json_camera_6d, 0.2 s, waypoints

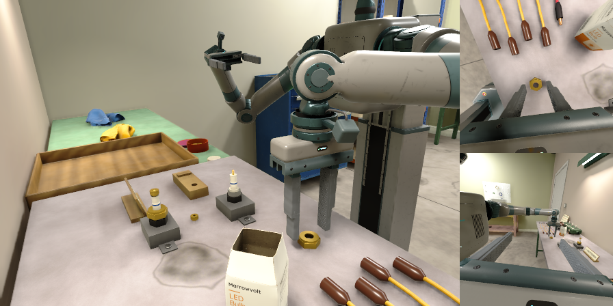R 40 -320 1057, 41 37 -83, -91 25 -34, 128. L 139 129 523, 5 94 33, -93 16 -34, 54. Camera 333, -5 -94 -32
{"right": {"position": [0.040, -0.320, 1.057], "rotation": [-0.078, -0.894, -0.440, -0.907, 0.247, -0.341], "gripper": 0.128}, "left": {"position": [0.139, 0.129, 0.523], "rotation": [0.374, 0.291, -0.881, -0.926, 0.165, -0.339], "gripper": 0.054}}

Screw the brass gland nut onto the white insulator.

{"right": {"position": [0.039, -0.320, 1.058], "rotation": [-0.078, -0.895, -0.439, -0.907, 0.246, -0.341], "gripper": 0.128}, "left": {"position": [0.139, 0.131, 0.524], "rotation": [0.372, 0.289, -0.882, -0.927, 0.162, -0.337], "gripper": 0.054}}
